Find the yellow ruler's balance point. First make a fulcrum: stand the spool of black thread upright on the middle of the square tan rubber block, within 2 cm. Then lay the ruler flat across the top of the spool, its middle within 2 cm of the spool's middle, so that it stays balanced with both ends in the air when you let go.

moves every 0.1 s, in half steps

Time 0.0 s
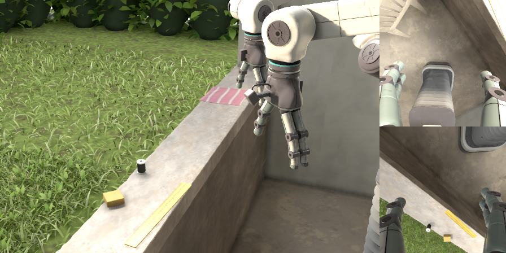C526 R546622562500600500540500408126t500425646i512574647m488574647e620547620 L545608454500600500460500592126t500575645i512426647m488426647e631531412

R504496500 L504498498
Re488520510
Re480548524
Re474568530 L502496500
R502498500e472572530
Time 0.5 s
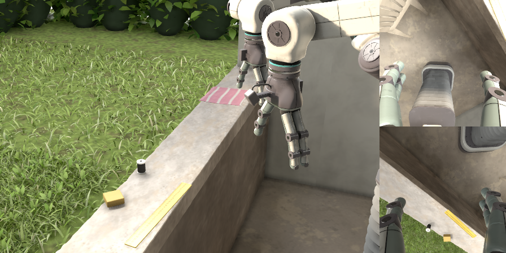C526 R547622563500600500540500408126t500425646i512574647m488574647e618555624 L545608454500600500460500592126t500575645i512426647m488426647e631532412

Re470574526
Re470572520
Re472570516
Re474560510
Re474554506
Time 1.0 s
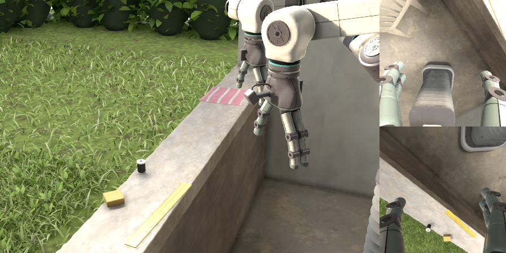C526 R546622563500600500540500408126t500425646i512574647m488574647e613572629 L545608453500600500460500592126t500575645i512426647m488426647e631531412

Re476552504
Re478546502
Re478544500
Re482536500
Re484528498
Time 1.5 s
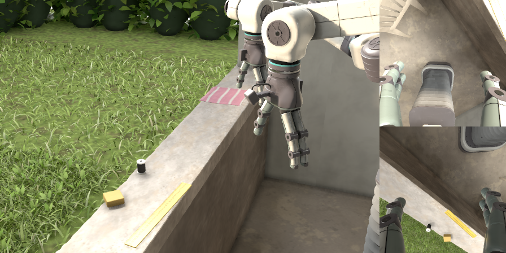C526 R546622563500600500540500408126t500425646i512574647m488574647e609583630 L545608454500600500460500592126t500575645i512426647m488426647e631531412

Re486524498
Re484524496
Re486526498
hold
hold
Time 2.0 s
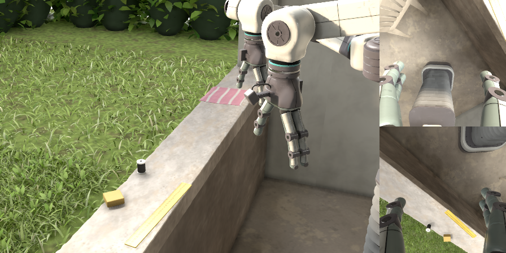C526 R546622563500600500540500408126t500425646i512574647m488574647e607588630 L545608454500600500460500592126t500575645i512426647m488426647e631532412

hold
R502496498
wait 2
R502500500 L502500500e490512494
R502510498e496506498 L502512498e478538470
R500526498e498512496 L500530496e467570446
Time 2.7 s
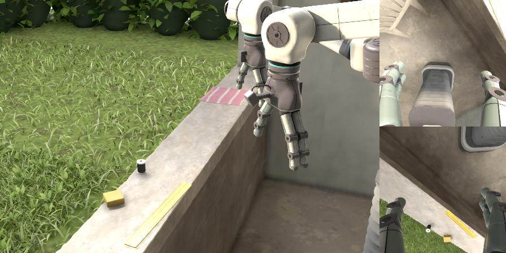C526 R546624563500600500540500408126t500425646i512574647m488574647e607589630 L545610454500600500460500592126t500575645i512426647m488426647e630534409

R500542496502500498500e498522496 L500548494502500498500e459594438
R500550496e504522494 L498554496e457604438
R500554500e510518494 L500556498e457606444
R504548502e512514494 L504548500500500500500e463596456
R506540502500500500500e508516492 L506540502e468584468
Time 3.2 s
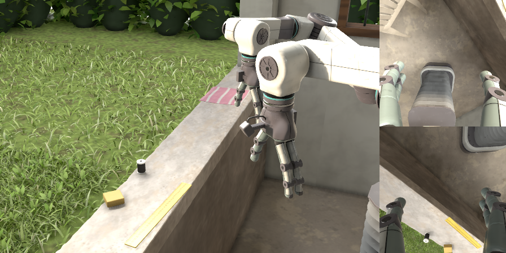C526 R545638562501600501540500408126t500425646i512574647m488574647e610593629 L544624453502600501460500592126t500575645i512426647m488426647e620559393

R504534500e506516490 L504534500e470576474
R502536498e506516488 L502538500e470580474
R502536500e510514484 L502538498e468582474
R502536500e512516482 L502536498e472576478
R504534500e516514480 L504534500e478560486
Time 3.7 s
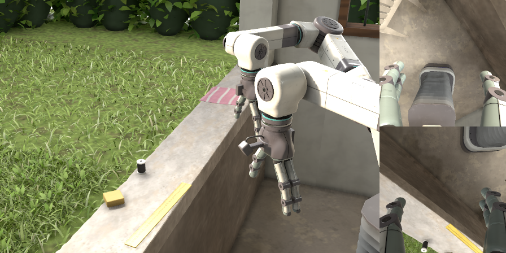C526 R546649562502600501540500408126t500425646i512574647m488574647e615596625 L544636453501600501460500592126t500575645i512426647m488426647e614579386

R506536500e520510476 L506534500e488540494
R506532500e524508472 L506530500e494526500
R506522500498500502500e526510468 L508518502500500502500e498522502
R506508502e524500470 L508506502e498516504
R506496502e514490482 L506494500498500502500
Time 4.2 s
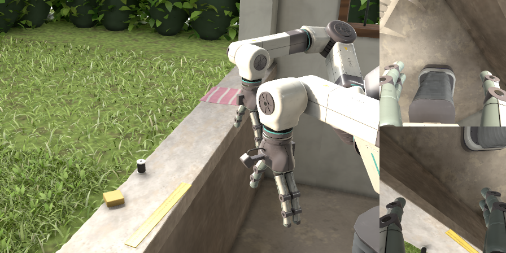C526 R546656562501600500540500408126t500425646i512574647m488574647e623598618 L545642453500600500460500592126t500575645i512426647m488426647e613586385

Re498488494 L506490500
R504498500
R502502498500500500500
hold
Re484512508
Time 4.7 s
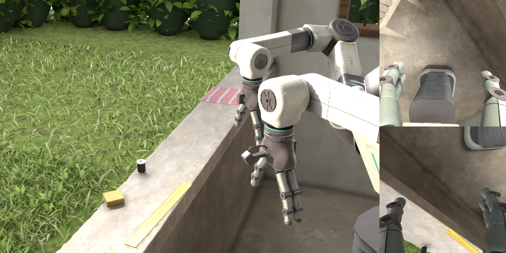C526 R546655562500600500540500408126t500425646i512574647m488574647e624597617 L545641454500600500460500592126t500575645i512426647m488426647e614585385

R502498500e472536520
Re462558528
Re458566528
Re458564524
Re458560520
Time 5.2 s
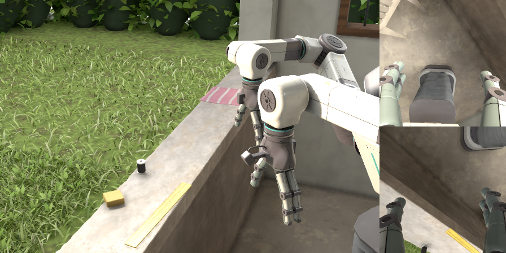C526 R546655563500600500540500408126t500425646i512574647m488574647e619611623 L545641454500600500460500592126t500575645i512426647m488426647e614585385

Re458558516
Re458556512
Re460552508
hold
hold
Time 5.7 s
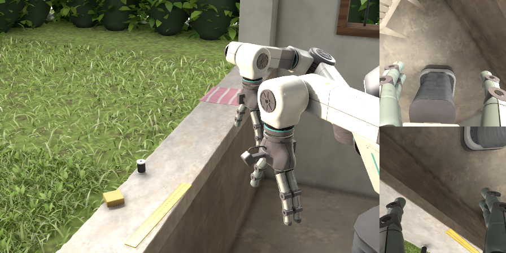C526 R546656563500600500540500408126t500425646i512574647m488574647e612623626 L545641453500600500460500592126t500575645i512426647m488426647e614585385

hold
hold
hold
R486498498500498500500t500501500i500499500m500499500
R466496496500494500500t500507500i500493500m500493500
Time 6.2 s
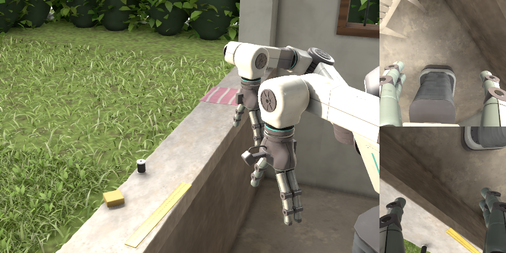C526 R544655562500600500541500409126t500426646i512573647m488573647e610623626 L546641453500600500460500592126t500575645i512426647m488426647e614585385

R442498495500488500500t500512500i500488500m500488500
R422498493500486500500t500511500i500489500m500489500
R406496491500484502500t500509499i500490499m500490499
R398496489500480502500t500507500i500489500m500489500
R394498489502480502500t500506500i500489500m500489500
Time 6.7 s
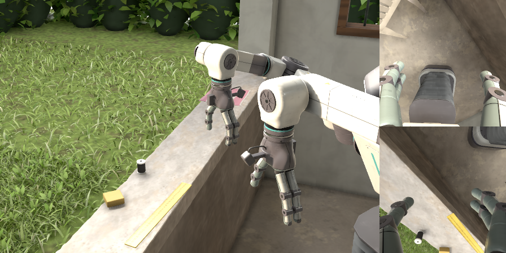C526 R521655560501600499554499416098t500441646i512556647m488556647e589629622 L545641454500600500460500592126t500575645i512426647m488426647e614585385

R394498489502480502500t500506500i500488500m500488500
R404498491500482502500t500506500i500489500m500489500e403538451
R414496493500484502500t500507500i500489500m500489500e425518455
R416496493502484502500t500508500i500488500m500488500e435504455
R406500491502482502500t500509500i500488500m500488500e429500445
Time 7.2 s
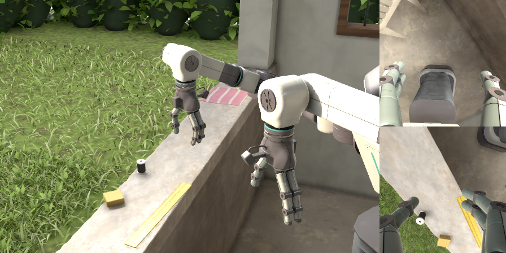C526 R495656558501600500567499426072t500451646i512539647m488539647e567636610 L546641453500600500460500592126t500575645i512426647m488426647e614585385

R394506491502480502500t500509500i500488500m500488500 L502498500
R392510491502482504500t500509500i500495500m500495500
R394512489500486504500t500509500i500495500m500495500
R408510491500488504500t500511500i500497500m500497500
R426510495502490504500t500501500i500498500m500498500
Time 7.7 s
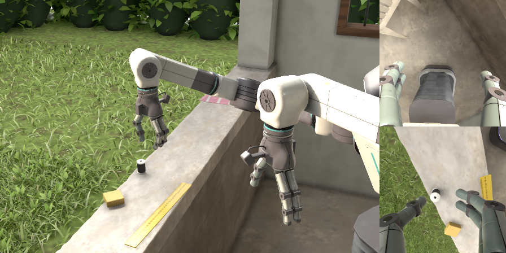C526 R470659556501600499576499435051t500463646i512530647m488530647e550636593 L545641454500600500460500592126t500575645i512426647m488426647e614584385

R450506497502492504500t500508498i500492498m500492498
R470502498t500504500i500499500m500499500
R488498500t500505500
Rt500503500i500499500m500499500
Rt500502500i500501500m500501500
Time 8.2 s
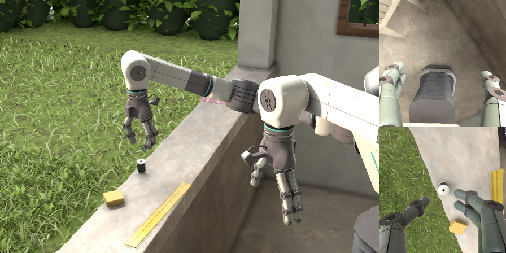C526 R463661556500600500578500438042t500469645i512528647m488528647e546635587 L545641454500600500460500592126t500575645i512426647m488426647e614584385

R504496500500500500500i500501500m500501500
hold
R502496498
hold
Re496494494
Re500484498
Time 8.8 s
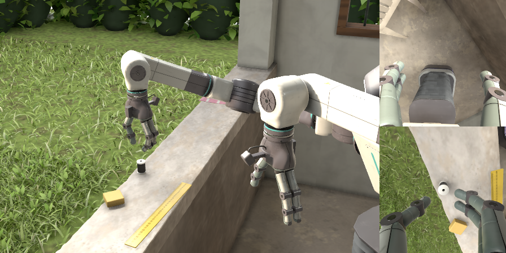C526 R463661555500600500578500438041t500471645i512528647m488528647e546634587 L545641454500600500460500592126t500575645i512426647m488426647e614585385

Re500478498
Re502476498
Re502476498 L504498498
Re500476496
Re502476496
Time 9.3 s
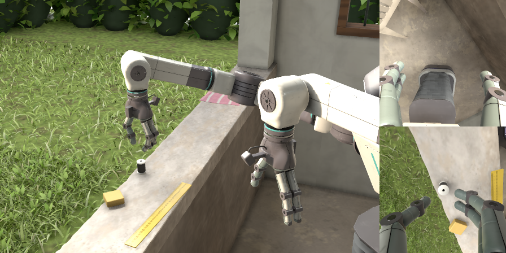C526 R463661556500600500578500438041t500471645i512528647m488528647e547628589 L545641453500600500460500592126t500575645i512426647m488426647e614585385

Re500476494
Re498476492
Re500474492
Re500474492
Re500476492
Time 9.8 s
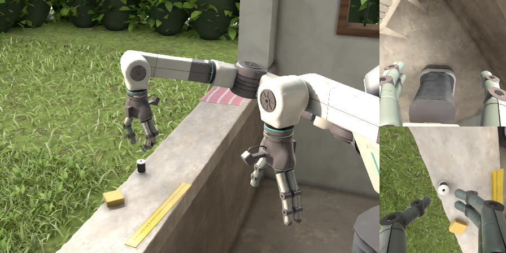C526 R463661556500600500578500438041t500471645i512528647m488528647e549621590 L545641454500600500460500592126t500575645i512426647m488426647e614584385

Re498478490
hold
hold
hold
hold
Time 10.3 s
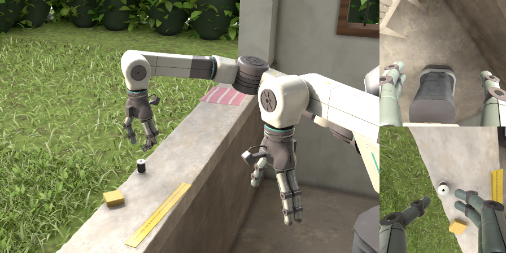C526 R463661556500600500578500438041t500471645i512528647m488528647e550618590 L546641454500600500460500592126t500575645i512426647m488426647e614585385

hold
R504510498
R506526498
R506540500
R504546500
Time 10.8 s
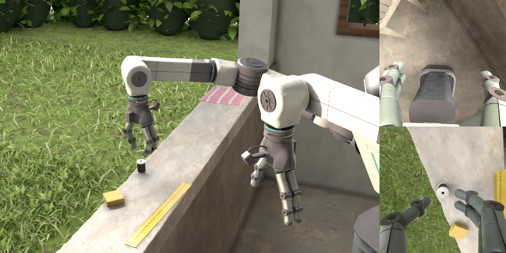C526 R463666555500600500578500438041t500471645i512528647m488528647e550620591 L545641453500600500460500592126t500575645i512426647m488426647e614585385

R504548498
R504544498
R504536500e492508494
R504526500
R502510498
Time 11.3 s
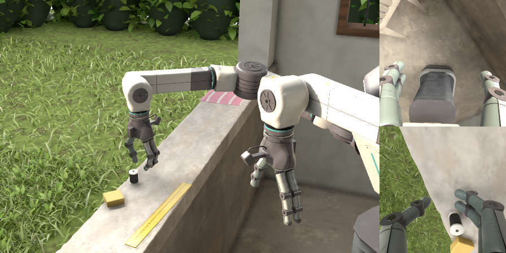C526 R463678555500600500578500438041t500471645i512528647m488528647e550623592 L545642453500600500460500592126t500575645i512426647m488426647e614585385

hold
hold
R504496500
hold
R504484500
R502468498
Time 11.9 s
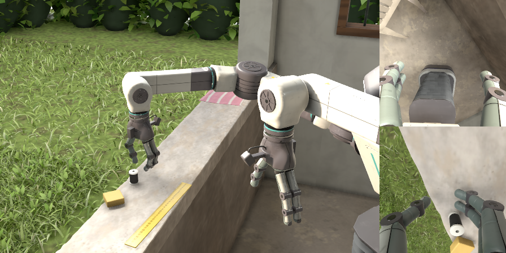C526 R463677555500600500578500438041t500471645i512528647m488528647e550623592 L545641453500600500460500592126t500575645i512426647m488426647e614585385

R500452490
R498444478
R491458452
R485480432
R485504436
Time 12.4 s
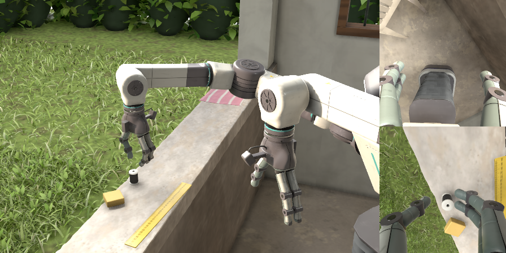C526 R461668547500600500578500438041t500471645i512528647m488528647e547619586 L546641453500600500460500592126t500575645i512426647m488426647e614585385

R489516454
R498528478
R502534492
R504532498
R504524498
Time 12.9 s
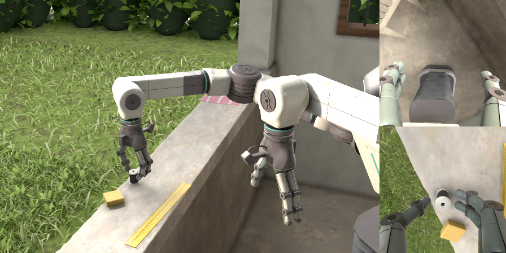C526 R459677540500600500578500438041t500471645i512528647m488528647e544622582 L545641454500600500460500592126t500575645i512426647m488426647e614585385

R502510498
R504502500
R504496500
hold
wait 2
R504494500
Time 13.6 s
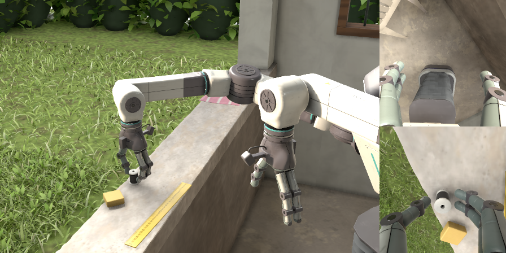C526 R459678540500600500578500438041t500471645i512528647m488528647e544623583 L545641453500600500460500592126t500575645i512426647m488426647e614585385

R506492500
hold
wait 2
Rt500504500i500496500m500496500
Rt500505500i500495500m500495500
hold
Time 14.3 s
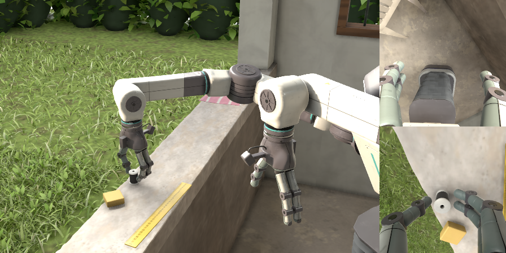C526 R459678540500600500578500438038t500472645i512527647m488527647e544622583 L545641453500600500460500592126t500575645i512426647m488426647e614585385

Rt500505500i500495500m500495500
Rt500505500i500495500m500495500
Ri500495500m500495500
Rt500505500i500495500m500495500
Rt500505500i500495500m500495500
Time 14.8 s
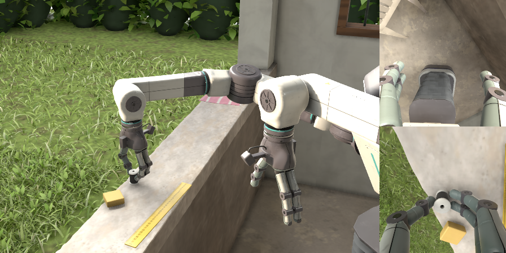C526 R459678540500600500578500438024t500479645i512520647m488520647e544622583 L545641453500600500460500592126t500575645i512426647m488426647e614585385

Ri500495500m500495500
Rt500505500i500495500m500495500
Rt500505500i500495500m500495500
Rt500499500i500495500m500499500
Rt500498500i500495500
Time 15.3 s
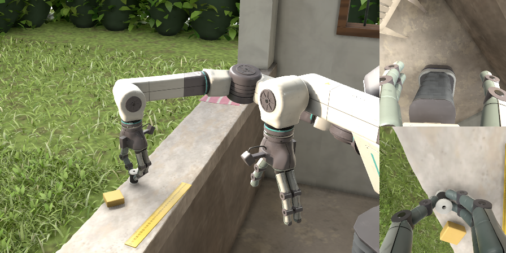C526 R459678540500600500578500438012t500485646i512512647m488515647e544622583 L545641453500600500460500592126t500575645i512426647m488426647e614585385

Ri500495500m500500499
Ri500495500
Ri500495500
Rt500504499i500499499m500497499
Rt500507498i500497498m500494499
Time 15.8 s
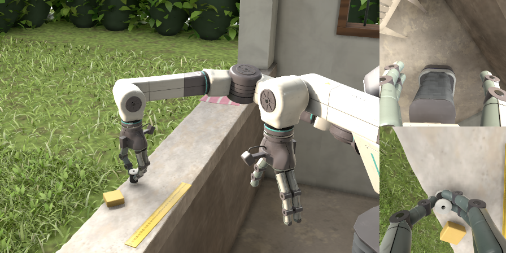C526 R459678540500600500578500438010t500483646i512506647m488515646e544622583 L545641453500600500460500592126t500575645i512426647m488426647e614585385

Rt500504500i500498500m500497500
Rt500501500i500499500m500499500
Rt500503498i500497499m500496498
Rt500507497i500495498m500493497
R502492498i500495498
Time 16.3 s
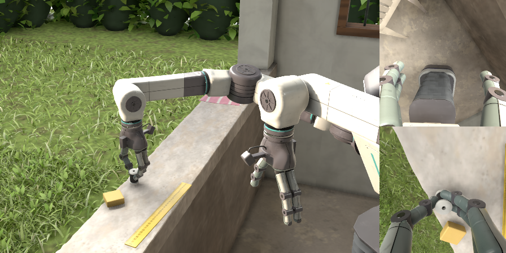C526 R459678540500600500578500438006t500486645i512503645m488514646e544622583 L545641453500600500460500592126t500575645i512426647m488426647e614585385

R502480496t500507498
R502464494m500492497
R500446492e490480474
R496436482500498500500t500507497e490476464
R486438464500494500500e477476440
